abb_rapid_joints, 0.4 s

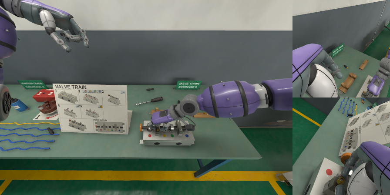R joints 108 44 -125 112 101 -22 -29, 380 -58 109, 1 4 -100, 14 99 4, 9, tips 18 30 106, 18 64 107, 6 43 74, -10 40 66. L joints 90 41 -20 73 102 -111 13, 461 224 489, -40 -49 -77, -77 64 0, 25, tips 15 -19 125, 15 -75 125, 6 -43 74, -10 -40 66. Torso joints 514. Base. Head 0 42. Camera 116 0 576, 74 0 -67, 0 -100 0
T_ROB_R: MoveAbsJ [108.0,44.0,-125.1,112.3,100.9,-21.8,-28.6], vmax, fine, tool0;
T_ROB_R: g_MoveTo 8.9;
T_ROB_R: Set_thumb [17.9,29.8,106.0];
T_ROB_R: Set_index [17.9,64.1,107.3];
T_ROB_R: Set_middle [6.4,43.2,73.7];
T_ROB_R: Set_ring [-9.9,40.2,65.8];
T_ROB_L: MoveAbsJ [90.3,40.7,-19.9,72.7,102.3,-110.6,12.9], vmax, fine, tool0;
T_ROB_L: g_MoveTo 25.0;
T_ROB_L: Set_thumb [14.9,-19.0,124.9];
T_ROB_L: Set_index [14.7,-74.7,125.5];
T_ROB_L: Set_middle [6.4,-43.3,74.4];
T_ROB_L: Set_ring [-9.9,-40.2,65.8];
Set_torso [514.2];
Set_base [0.0,0.0,0.0];
Set_head [-0.1,42.3];

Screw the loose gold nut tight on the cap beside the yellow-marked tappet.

T_ROB_R: MoveAbsJ [95.8,39.3,-106.1,96.8,122.4,-53.8,-77.0], vmax, fine, tool0;
T_ROB_R: g_MoveTo 8.8;
T_ROB_R: Set_thumb [17.9,29.2,106.3];
T_ROB_R: Set_index [18.6,64.4,107.3];
T_ROB_R: Set_middle [6.4,43.4,73.8];
T_ROB_R: Set_ring [-9.9,40.8,65.4];
T_ROB_L: MoveAbsJ [90.7,40.7,-19.9,72.6,102.4,-110.7,13.0], vmax, fine, tool0;
T_ROB_L: g_MoveTo 24.9;
T_ROB_L: Set_thumb [15.0,-19.0,124.9];
T_ROB_L: Set_index [14.6,-74.5,125.4];
T_ROB_L: Set_middle [6.3,-43.4,74.6];
Set_torso [512.7];
Set_base [0.0,-0.2,0.0];
